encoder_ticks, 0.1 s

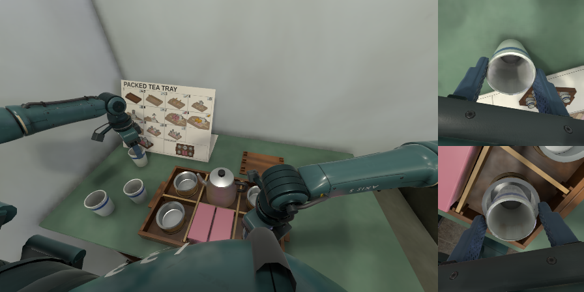R joints 90 24 -107 129 -101 77 61, 276 -50 87, 0 0 -100, 72 -70 0, 68. L joints 87 68 -102 85 90 -75 -17, 467 448 76, 0 0 -100, 54 84 0, 57. Torso joints 375. Base. Camera 110 19 528, 71 17 -69, 24 -97 0
3073,2316,836,3519,903,2927,2743,68,3040,2826,886,3010,3076,1193,1859,57,375,0,0,2048

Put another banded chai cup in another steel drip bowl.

3085,2319,850,3527,921,2935,2744,68,3049,2830,891,3016,3077,1180,1860,54,376,0,0,2048
